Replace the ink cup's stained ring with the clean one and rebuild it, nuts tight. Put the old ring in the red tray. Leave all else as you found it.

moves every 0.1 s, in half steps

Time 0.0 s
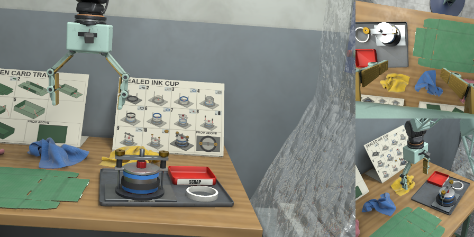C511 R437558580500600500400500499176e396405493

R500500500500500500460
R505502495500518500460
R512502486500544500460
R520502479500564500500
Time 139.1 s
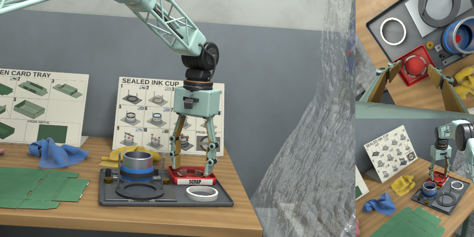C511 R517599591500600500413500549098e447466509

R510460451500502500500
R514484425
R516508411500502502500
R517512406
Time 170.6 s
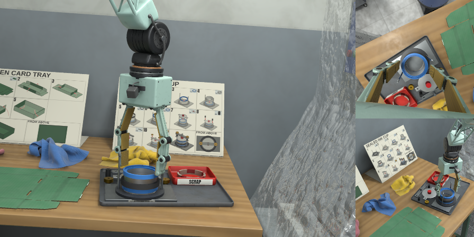C511 R481587550500600500414500551109e428417488

R497430518500478500460
R495434546500470500460
R491458571498468502460
R486492587498470502471
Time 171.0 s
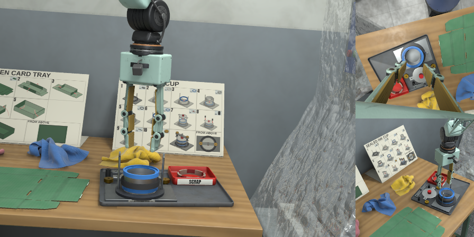C511 R479574559500600500405500532055e423414488

R485524593500472500500
R484548587500474500500
R488562573502474498500
R494574550504474499500
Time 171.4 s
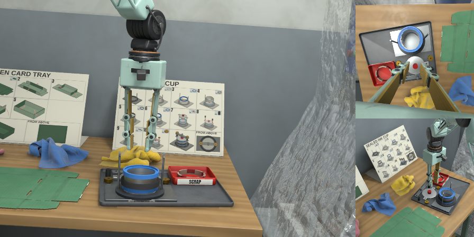C511 R476582577500600498401500512040e423427501

R496568528504480499500
R498554512504486501500
R499534506504492499500
R500514502
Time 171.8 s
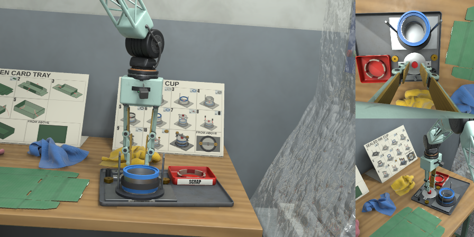C511 R476594581500600499400500501040e425434506

hold
hold
hold
R500510498
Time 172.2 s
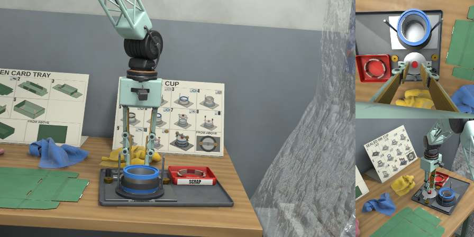C511 R476594581500600500400500500040e425434506

R500520498
R500532500500498502500
R500534502
R500528500500500500500
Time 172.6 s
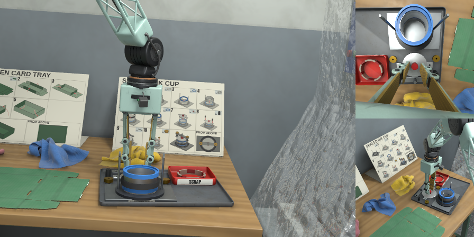C511 R476599581500600500400500500040e426438508

R500518500
R500506500
hold
hold
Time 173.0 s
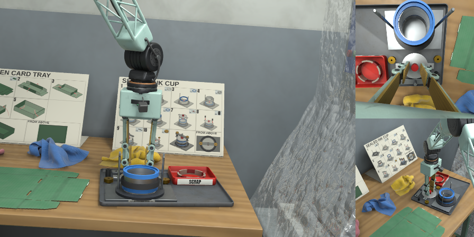C511 R476602581500600500400500500040e427439508

R500500500500500500476
R500502500
hold
hold
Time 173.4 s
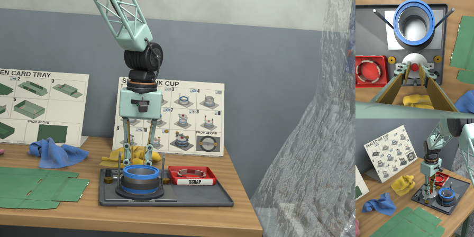C511 R476602581500600500400500500025e427439509

hold
hold
hold
hold
R500484500
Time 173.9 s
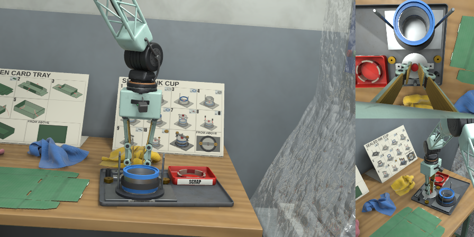C511 R476602581500600500400500500025e427439509

R500464500
R501434496
R501414492
R504404474
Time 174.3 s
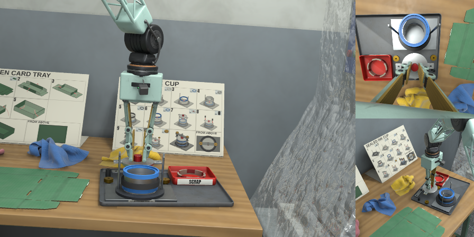C511 R476590580500600500400500500025e424431504

R507406455
R513424431
R514444413
R515466407
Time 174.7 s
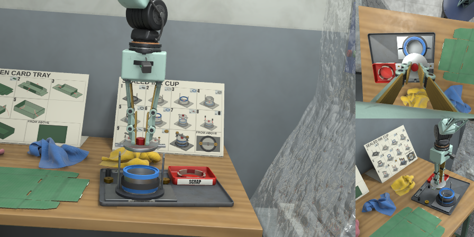C511 R479572564500600502400500500025e422416491

R514478409
R513488431
R509492457
R503496480
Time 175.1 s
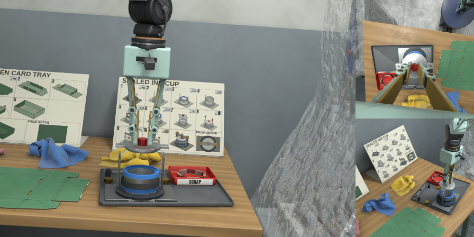C511 R481570551500600501400500500025e423409481

hold
hold
hold
R502506498
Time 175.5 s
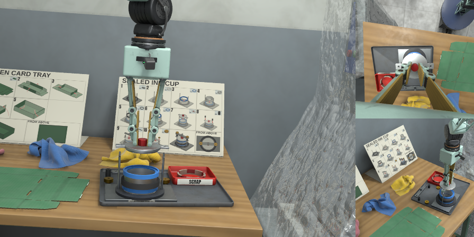C511 R481570550500600500400500500025e423409482

R502514498
R500518500
R500518500
R500528500
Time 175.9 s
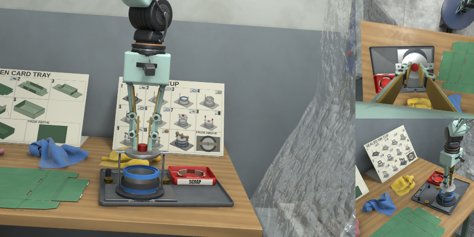C511 R481574550500600500400500500025e424411483

R500542500
R500546500
R500552500
R500562500500500500500
